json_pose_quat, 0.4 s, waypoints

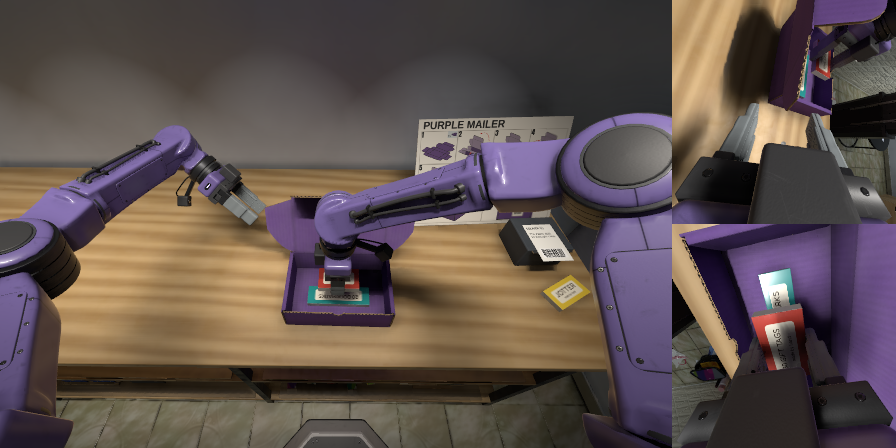R 443 -4 99, 0 0 -100, 100 -3 0, 49. L 580 192 169, -32 -71 -62, -90 2 44, 60. Base. Head 0 50. Camera 127 0 664, 64 0 -77, 0 -100 0
{"right": {"position": [0.443, -0.004, 0.099], "rotation": [0.001, 0.716, 0.698, 0.002], "gripper": 0.049}, "left": {"position": [0.580, 0.192, 0.169], "rotation": [0.417, 0.689, -0.581, 0.119], "gripper": 0.060}, "base": [0.000, 0.000, 0.000], "head": [0.001, 0.872]}

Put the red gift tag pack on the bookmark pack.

{"right": {"position": [0.442, -0.006, 0.051], "gripper": 0.036}}
